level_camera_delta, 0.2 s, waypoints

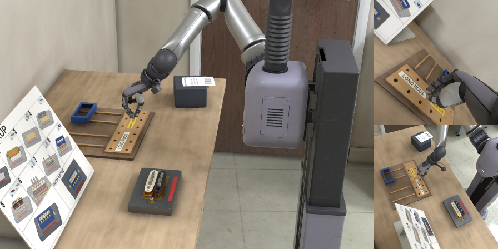R -158 855 1715, 0 100 0, -97 0 23, 1, tips 12 32 104, 20 46 106, 5 46 105, -9 35 49. Base. Camera 1809, 0 46 89, 100 -1 0

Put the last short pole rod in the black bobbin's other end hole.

R520501431500497500499t501506498i499496499m500498500r500500500 B500500500
